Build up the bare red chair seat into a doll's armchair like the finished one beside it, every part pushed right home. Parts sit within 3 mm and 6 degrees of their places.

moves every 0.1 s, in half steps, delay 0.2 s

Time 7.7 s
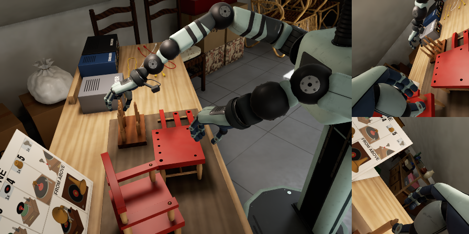C537 R438633448467594489411466469037t513515604i520564605m505564605r492534556e534572495 L512608374482598511582521447020t513477605i518444606m504444605r490444602e602570325

R502546508t500505500i500495500m500495500
R503542505t500504500i500495500m500495500
R504534502t500504500i500495500m500495500
R504520502t500504500i500495500m500495500
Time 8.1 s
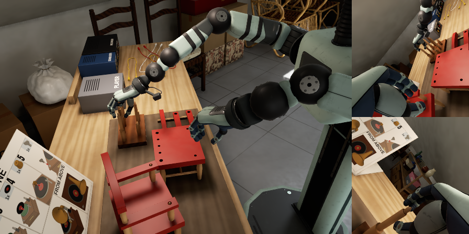C537 R438643449468594489411466469028t513519604i520559605m505559605r492534556e532577497 L512608374482598511582521447020t513477605i518444606m504444605r490444602e602570325

Rt500504500i500495500m500495500
Rt500504500i500495500m500495500
Rt500504500i500495500m500495500
Rt500505500i500495500m500495500
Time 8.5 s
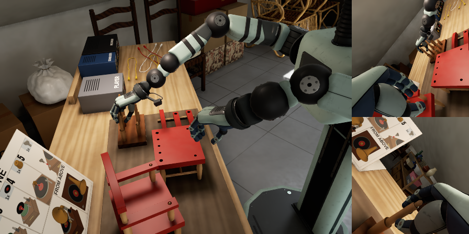C537 R439648449467594489411466469018t513523605i520554605m505554605r492534556e531580496 L512608374482598511582521447020t513477605i518444606m504444605r490444602e602570325

Rt500505500i500494500m500495500
Rt500501500i500494500m500495500
Rt500503499i500498499m500499499r500500499
Rt500508497i499497498m500498498r500500498
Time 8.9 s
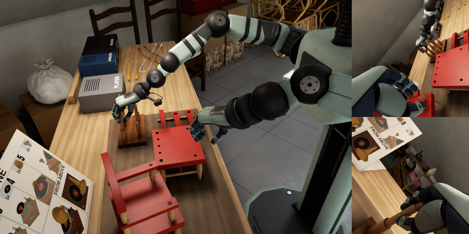C537 R439648450467594489411466469009t513527605i520548606m505548606r492534556e531580496 L512608374482598511582521447020t513477605i518444606m504444605r490444602e602570325

Rt501510497r500500497
R503496501t501510497i499496498m500496498
R503484501t501508498r500500498
R503468501r500500498
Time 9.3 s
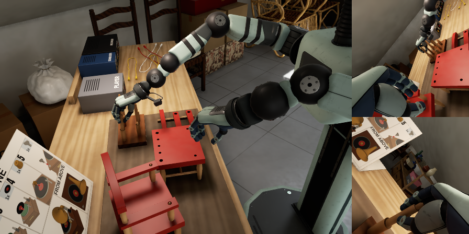C537 R439648450467594489411466469007t513528604i520548606m505548605r492534554e531580496 L512608374482598511582521447020t513477605i518444606m504444605r490444602e602570325

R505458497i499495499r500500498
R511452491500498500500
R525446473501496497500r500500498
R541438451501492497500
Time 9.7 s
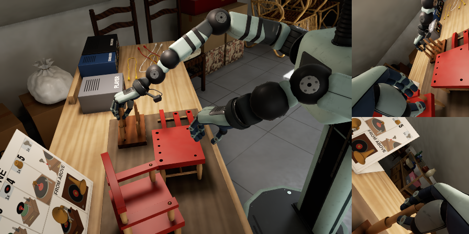C537 R439642449467594489411466469006t513529604i520547605m506547605r492534552e532577497 L512608374482598511582521447020t513477605i518444606m504444605r490444602e602570325

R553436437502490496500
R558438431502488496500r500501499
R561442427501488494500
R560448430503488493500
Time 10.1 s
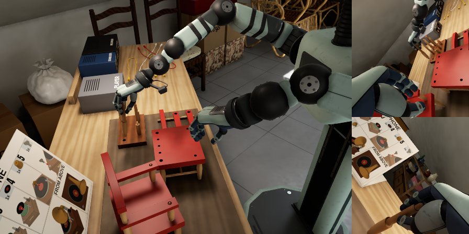C537 R446631440470595489412468465006t513528605i520547606m506547605r492534550e536567494 L512608374482598511582521447020t513477605i518444606m504444605r490444602e602570325

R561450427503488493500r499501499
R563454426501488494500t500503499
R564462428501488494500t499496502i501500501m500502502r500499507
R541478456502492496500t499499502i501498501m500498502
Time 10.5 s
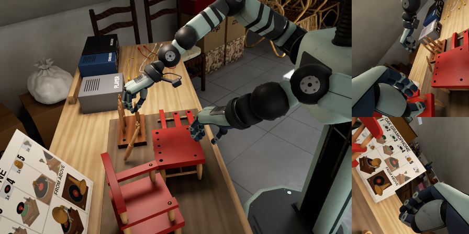C537 R458620424475596488414472457000t514535603i519544605m505544604r492535549e541558488 L512608374482598511582521447020t513477605i518444606m504444605r490444602e602570325

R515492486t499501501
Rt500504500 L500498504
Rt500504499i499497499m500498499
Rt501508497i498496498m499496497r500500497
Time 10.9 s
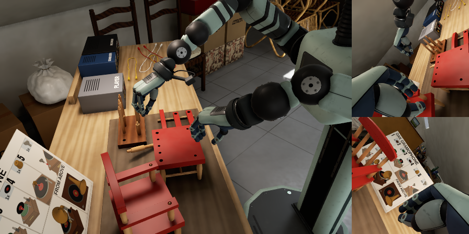C537 R467615414478597488416475452000t513533605i521543606m505543606r492534555e545555483 L512608373482598511582521447020t513477605i518444606m504444605r490444602e602570325

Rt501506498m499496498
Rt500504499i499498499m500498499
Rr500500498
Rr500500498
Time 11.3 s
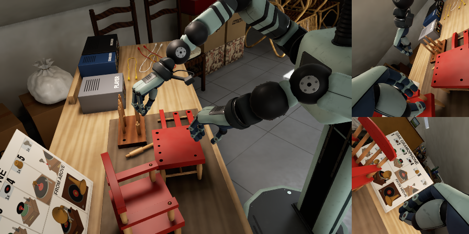C537 R467615414478597488416475452000t513536604i520542605m505542605r492534554e545555483 L512608374482598511582521447020t513477605i518444606m504444605r490444602e602570325

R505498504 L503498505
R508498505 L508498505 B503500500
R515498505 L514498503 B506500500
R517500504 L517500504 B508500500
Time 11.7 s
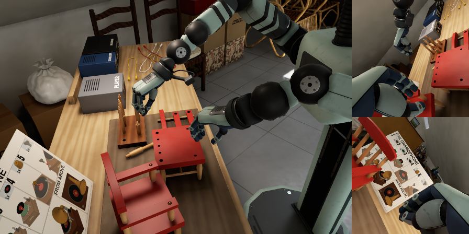C537 R467615414478597488416475452000t512535604i520542605m506542605r492534551e545555483 L512608374482598511582521447020t513477605i518444606m504444605r490444602e602570325

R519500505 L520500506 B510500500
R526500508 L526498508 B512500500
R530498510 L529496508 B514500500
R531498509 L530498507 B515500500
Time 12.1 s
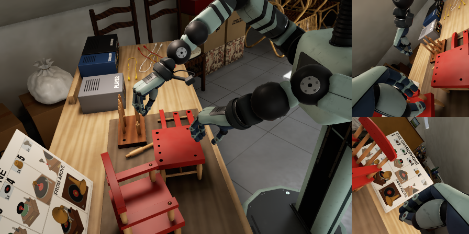C537 R467615414478597488416475452000t512535604i520542605m506542605r492534551e543553484 L512608373482598511582521447020t513477605i518444606m504444605r490444602e601570324

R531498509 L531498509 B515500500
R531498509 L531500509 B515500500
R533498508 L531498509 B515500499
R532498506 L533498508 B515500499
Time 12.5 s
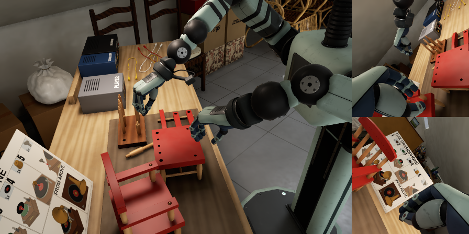C537 R467615414478597488416475452000t512535604i520542605m506542605r492534551e539550486 L512608374482598511582521447020t513477605i518444606m504444605r490444602e599571321

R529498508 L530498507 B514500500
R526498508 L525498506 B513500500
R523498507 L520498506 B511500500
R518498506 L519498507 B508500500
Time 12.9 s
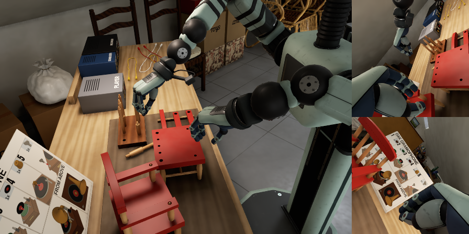C537 R467615414478597488416475452000t512535604i520542605m506542605r492534551e535547487 L512608374482598511582521447020t513477605i518444606m504444605r490444602e597573318

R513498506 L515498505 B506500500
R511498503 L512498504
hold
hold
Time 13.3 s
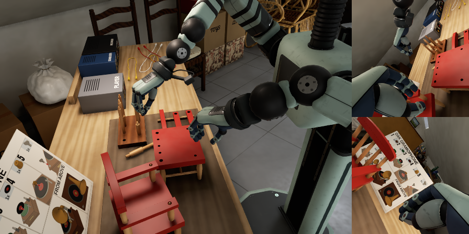C537 R466615414478597488416475452000t512535604i520542605m506542605r492534551e533546487 L511608374482598512582521447020t513477605i518444606m504444605r490444602e596574317

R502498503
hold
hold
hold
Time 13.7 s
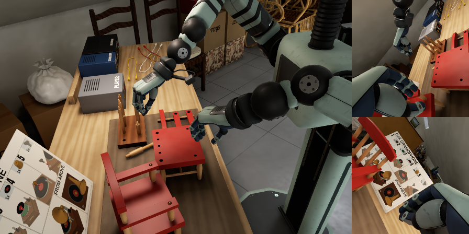C537 R467615414478597488416475452000t512535604i520542605m506542605r492534551e533545487 L512608374482598512582521447020t513477605i518444606m504444605r490444602e596574317

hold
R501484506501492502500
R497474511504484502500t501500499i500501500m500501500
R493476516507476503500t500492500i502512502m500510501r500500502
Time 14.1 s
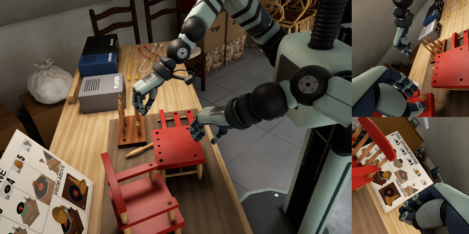C537 R467615414478597488416475452000t512535604i520542605m506542605r492534551e533546487 L512608374482598512582521447020t513477605i518444606m504444605r490444602e596574317

R491490520509468504500t500484500i502518501m500512500r500500504
R489500521509464504500t500484500i500515500m500516500
R489508521509464504500t500489500i499510499r500500503
R489516521509464504500i499504499
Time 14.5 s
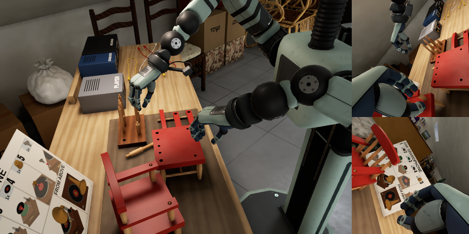C537 R465611417478597489428477435015t512526604i521554607m506551605r492534554e533545492 L512608374482598512582521447020t513477605i518444606m504444605r490444602e596574317

R489522521509462504500
R491526520511462503500
R490530522511464503500
R489534521509464504500
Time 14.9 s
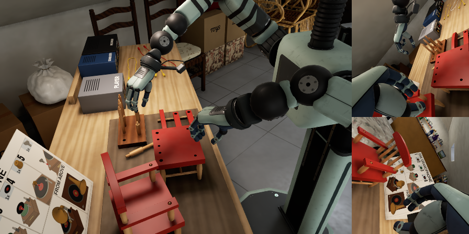C537 R462615421479597491449481416030t513518604i520560605m506560605r492534556e530549497 L512608374482598512582521447020t513477605i518444606m504444605r490444602e596574317

R491538520509464504500
R491540520509464504500
R491540520509464504500
R490544522510464505500
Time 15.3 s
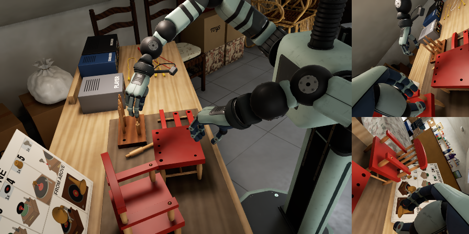C537 R460623425479598493473488404030t513518604i520560605m506560605r492534556e526554498 L512608374482598512582521447020t513477605i518444606m504444605r490444602e596574317

R491546520510464505500
R491546520509464504500
R489546521511462503500
R490548522511464503500
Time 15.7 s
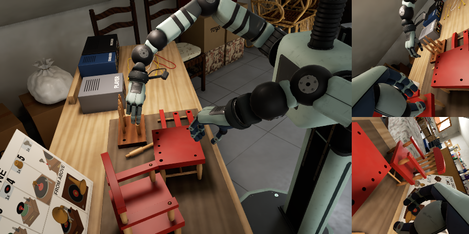C537 R458632429478597495500495400030t513518604i520560605m506560605r492534556e521560497 L512608374482598512582521447020t513477605i518444606m504444605r490444602e596574317

R492550521509464504500
R492552521509464504500
R489556521509464504500
R491564520509466504500
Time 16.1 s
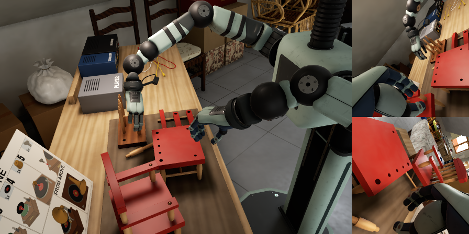C537 R455643433477597496527503404030t513518604i520560605m506560605r492534556e516569492 L512608374482598512582521447020t513477605i518444606m504444605r490444602e596574317

R493570519509468504500
R495566515507478503500
R499556510504488502500
R501534506503494501500
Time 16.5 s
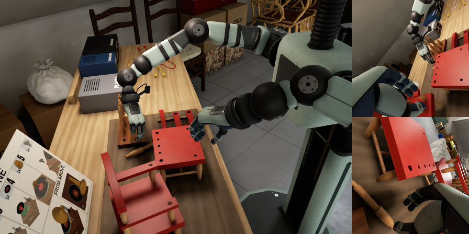C537 R453656437476597498550510414030t513518604i520560605m506560605r492534556e512582487 L512608374482598512582521447020t513477605i518444606m504444605r490444602e596574317

hold
hold
hold
hold
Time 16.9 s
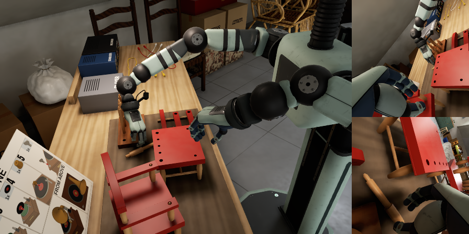C537 R452663437476597498553512416030t513518604i520560605m506560605r492534556e511589485 L512608374482598512582521447020t513477605i518444606m504444605r490444602e596574317

hold
hold
R504496502
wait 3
R503518501
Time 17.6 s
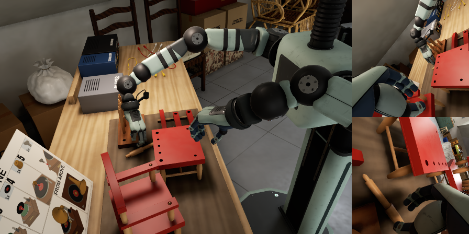C537 R453662437475597498553512416030t513518604i520560605m506560605r492534556e511588485 L512608374482598512582521447020t513477605i518444606m504444605r490444602e596574317

R505536497498500501500
R504544495
R502538496
R503522498
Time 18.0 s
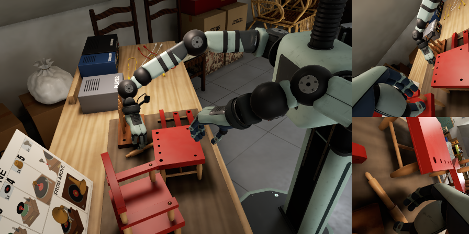C537 R453667436475597498553512416030t513518604i520560605m506560605r492534556e511591484 L512608374482598512582521447020t513477605i518444606m504444605r490444602e596574317

R506506501
R504498502
hold
hold
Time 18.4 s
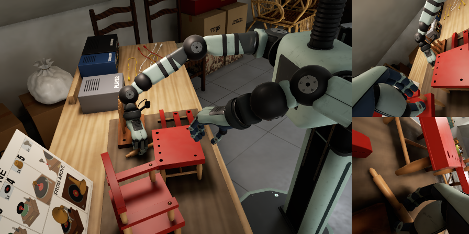C537 R453671436475597497553512416030t513518604i520560605m506560605r492534556e510595483 L512608374482598512582521447020t513477605i518444606m504444605r490444602e596574317

R504500502
R504502502
R504506502
R504508502
R504510502
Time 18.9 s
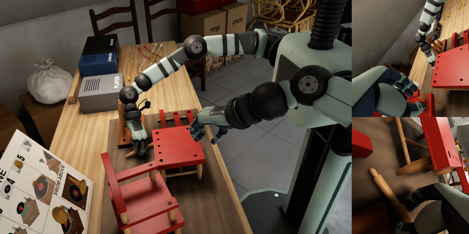C537 R453672436475597497553512416030t513518604i520560605m506560605r492534556e510596483 L512608374482598512582521447020t513477605i518444606m504444605r490444602e596574317

R502508503
R502498503
hold
hold
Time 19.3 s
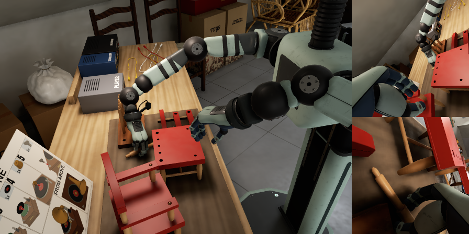C537 R453673436475597497553511416030t513518604i520560605m506560605r492534556e510597483 L512608374482598512582521447020t513477605i518444606m504444605r490444602e596574317

hold
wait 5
Rt500504500i500497500m500496500
Rt500505500i500495500m500495500
Rt500505500m500495500
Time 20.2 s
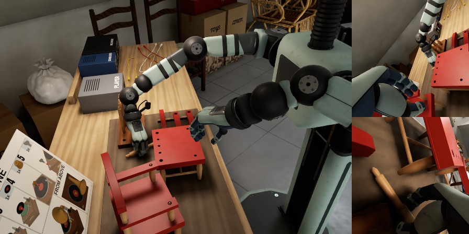C537 R453673436475597497553511416030t513518604i520561605m506560605r492534556e510597483 L512608374482598512582521447020t513477605i518444606m504444605r490444602e596574317

Rt500505500i500495500m500495500
Rt500504500i500495500m500495500
Rt500504500i500495500m500495500
R503496501t500499500i500495500m500500499
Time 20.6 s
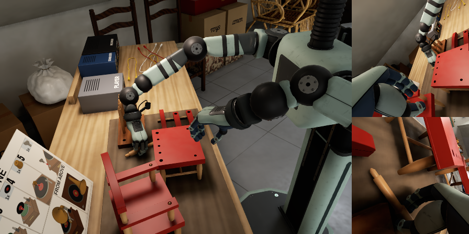C537 R453673436475597497553512416019t513523604i520556605m506555605r492534556e510597483 L512608374482598512582521447020t513477605i518444606m504444605r490444602e596574317

Rt500503499i499498499m500498499
Rt501510497i499497498m499496498r500500498
Rt502516495i499496498m499493497
Rt501516495i499494498r500500497
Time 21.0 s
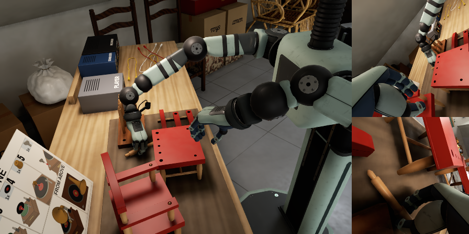C537 R453673436475597498553512416017t512523605i520552606m506553605r492534556e510597483 L512608374482598512582521447020t513477605i518444606m504444605r490444602e596574317

Rt501514496m500493497
Rr500500498
Rr500500498
Rr500500498
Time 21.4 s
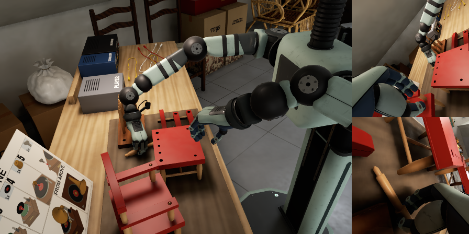C537 R453673436475597497553512416014t513525604i520552605m505552605r492534553e510597483 L512608374482598512582521447020t513477605i518444606m504444605r490444602e596574317

hold
Rr500500498
hold
hold
Rr500501498
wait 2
R502480503
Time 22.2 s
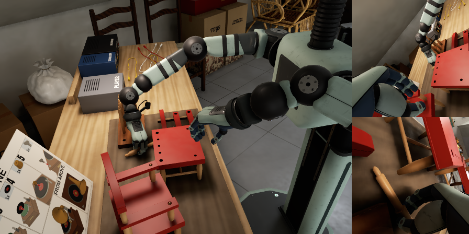C537 R453673436475597497553512416014t513525604i520552605m506552605r492535548e510597483 L512608374482598512582521447020t513477605i518444606m504444605r490444602e596574317

R499460503t500513496r500501499
R494444501
R486438499
R481438500
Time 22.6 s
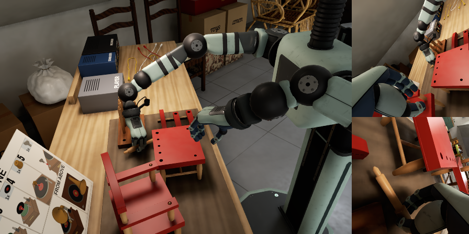C537 R452669436475597498553512416014t513525604i520552605m506552605r492535547e510594483 L512608374482598512582521447020t513477605i518444606m504444605r490444602e596574317

R483446499
R491466501
hold
hold
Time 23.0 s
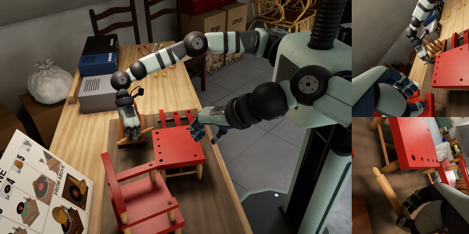C537 R448656435475597497553512416014t512525604i520552605m506552605r492536547e511592482 L512608374482598512582521447020t513477605i518444606m504444605r490444602e596574317

R504498502
hold
R504494502
R504472500496504498500
R508448498491510494500
R512442493486518490500
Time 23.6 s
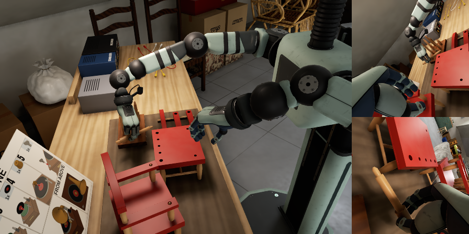C537 R448655435475597498553512416014t512525604i520552605m506552605r492536547e511592482 L512608374482598512582521447020t513477605i518444606m504444605r490444602e596574317

R515450491482524485500
R516460488478526483500
R514468489478528483500
R514474489478528483500
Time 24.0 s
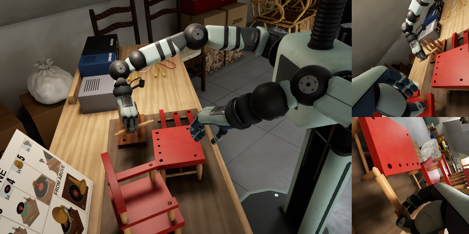C537 R450645433481598491543500410014t512525604i520552605m506552605r492536547e511585486 L512608374482598512582521447020t513477605i518444606m504444605r490444602e596574317

R517478489478528483500
R516480488478528483500
R516480488479528485500
R514480489479528485500
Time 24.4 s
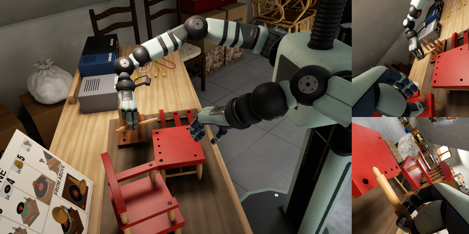C537 R453640430491597478523481404014t512525604i520552605m506552605r492536547e512582495 L512608374482598512582521447020t513477605i518444606m504444605r490444602e596574317

R515482491478526483500
R517484489478526483500
R516484488480528482500
R516482488480528482500
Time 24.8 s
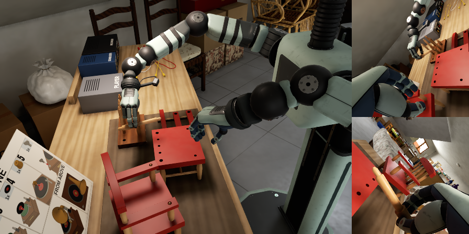C537 R456636426496593465500465406014t512525604i520552605m506552605r492536547e514581504 L512608374482598512582521447020t513477605i518444606m504444605r490444602e596574317

R516482488478528483500
R516482488478528483500e508516535
R517484489478528483500
R517486489479528485500
